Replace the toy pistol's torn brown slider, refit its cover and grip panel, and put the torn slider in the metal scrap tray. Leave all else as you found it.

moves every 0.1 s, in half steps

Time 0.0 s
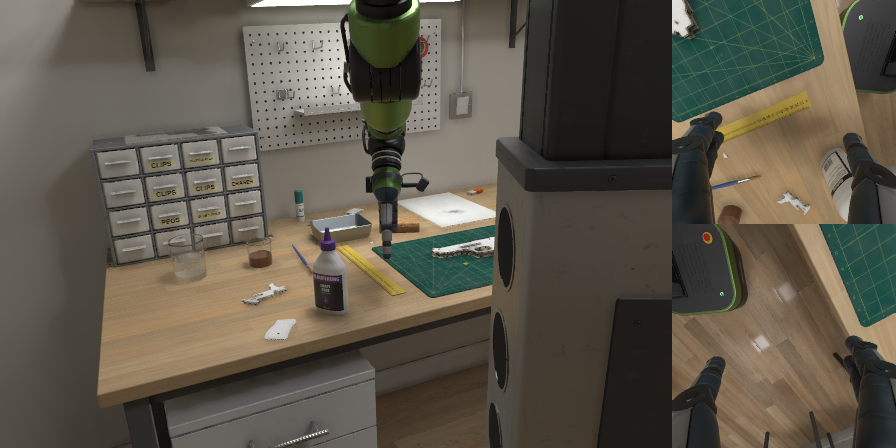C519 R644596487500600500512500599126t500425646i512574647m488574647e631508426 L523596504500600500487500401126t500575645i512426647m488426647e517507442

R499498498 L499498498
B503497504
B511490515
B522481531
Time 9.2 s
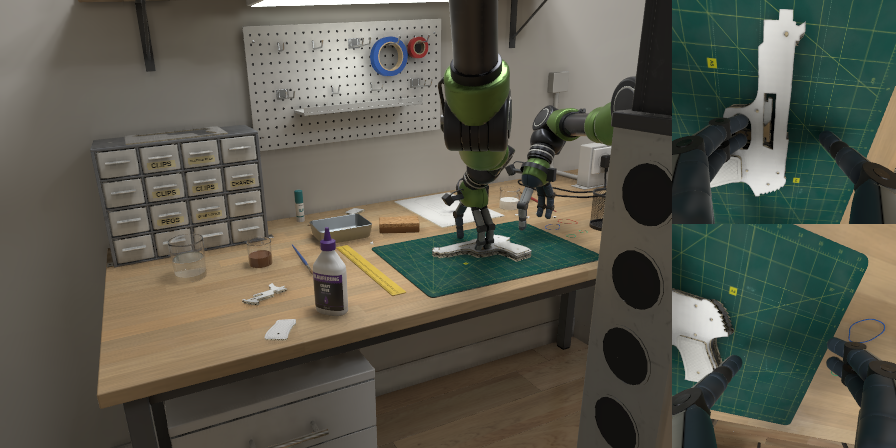C519 R620608559501600501573499568093t500445645i512555647m488555647e641532487 L578617551500600500467500594078t500548646i512453647m488452646e556530458

L498510496
L498498496
L500488494m500502502
L506482484
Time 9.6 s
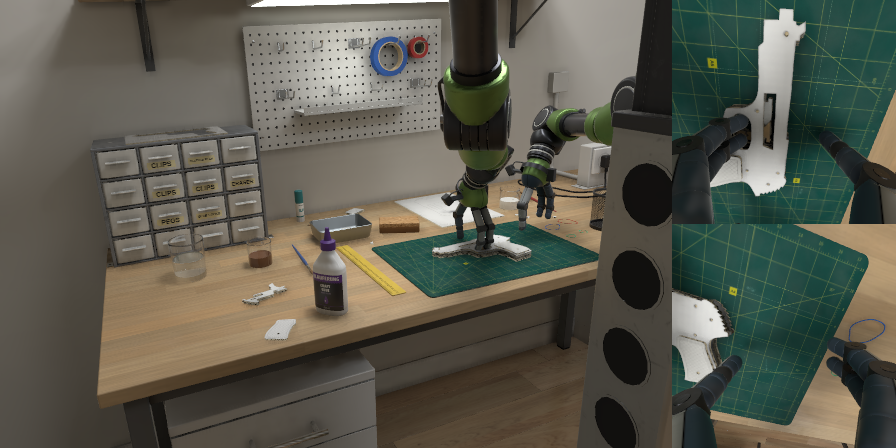C519 R620608559501600501573499568093t500445645i512555647m488555647e641532487 L578617551501600499467501594078t500548646i512453647m488452646e555530458

L515480474m500502501
L523484463500500500500m500501500
L525490461m500500499
L519496468
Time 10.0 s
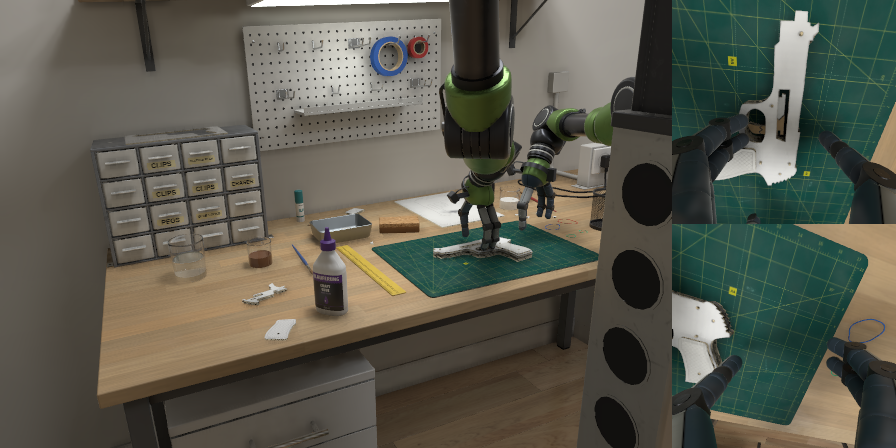C519 R620608559501600501573499568093t500445645i512555647m488555647e641532487 L581614546500600499467501594077t500548646i512453647m488454647e555533453

L510498482m500499500
hold
hold
hold
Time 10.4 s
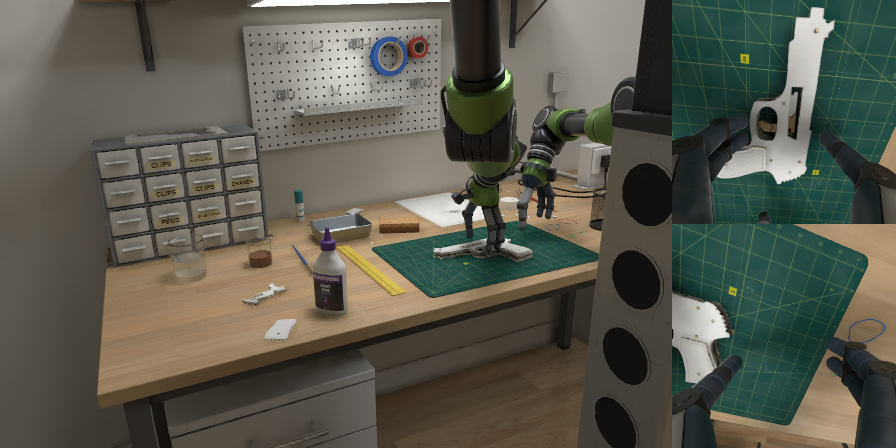C519 R620608560501600501573499568093t500445645i512555647m488555647e641532487 L583614544500600499467501594077t500548646i512453647m488453647e555533452

hold
hold
hold
L500498496
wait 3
L498498498
hold
hold
L500506496500498500500
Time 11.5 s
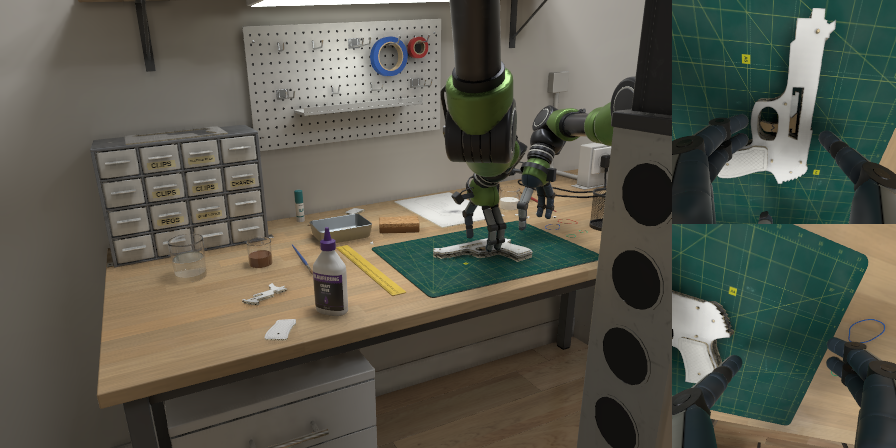C519 R620608560501600501573499568093t500445645i512555647m488555647e641532487 L583614544500600499467501594077t500548646i512453647m488453647e555534451

L502512494500496500500
L502516494
L500516496
L500512496
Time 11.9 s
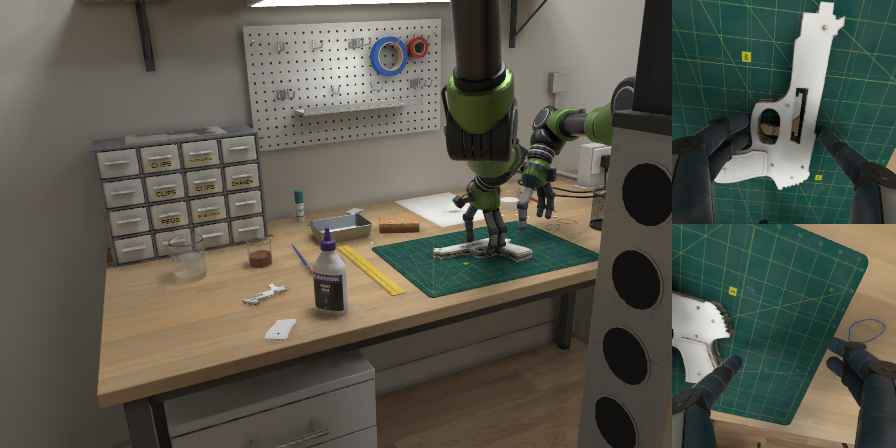C519 R620608560501600501573499568093t500445645i512555647m488555647e641532487 L583617543500600499465501594077t500548646i512453647m488453647e556533452

hold
hold
hold
Lt500496500i500504500m500504500
Li500505500m500510500
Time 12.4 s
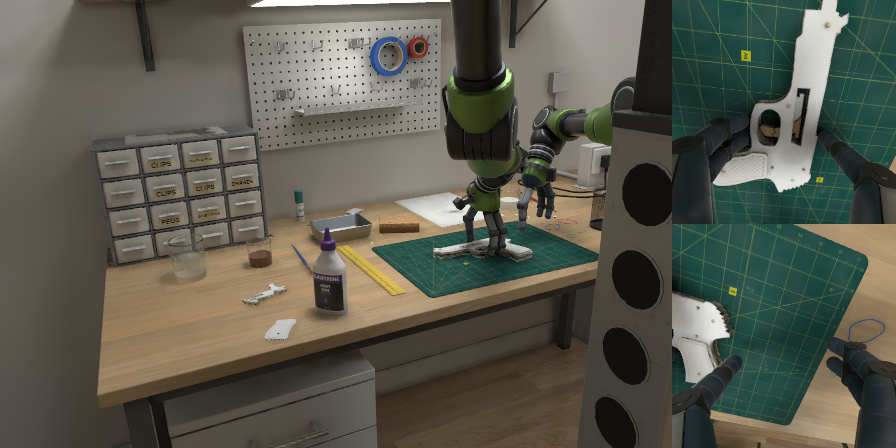C519 R620608560501600501573499568093t500445645i512555647m488555647e641532487 L583617543500600499465501594076t500547646i512454646m488453647e556533452

Lt500496500i500505500
Lt500495500i500505500m500505500
Lt500500499i500505500m500499500
Lt500498500i500501500m500502500
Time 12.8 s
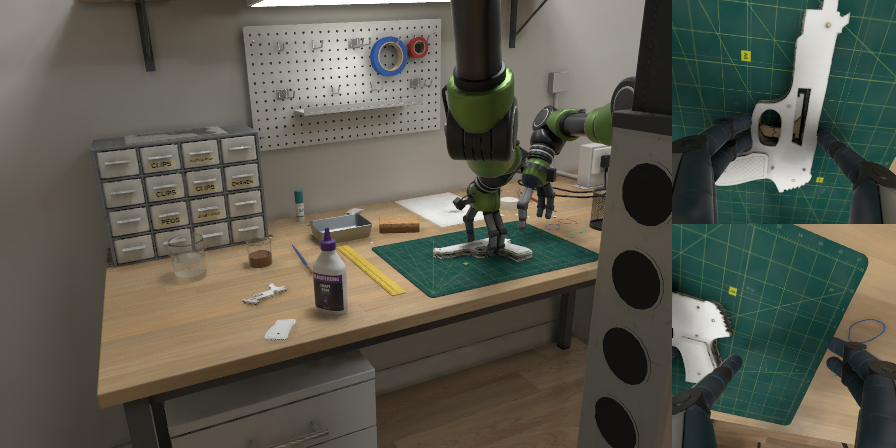C519 R620608560501600501573499568093t500445645i512555647m488555647e641532487 L583617543500600499465501594070t500545645i512458647m488458647e556533452

Lt500494500i500504500m500505500
Lt500489499i500506499m500509499
Lt500489499i500507499
Lt500489499i500509500m500510499
Li500509500
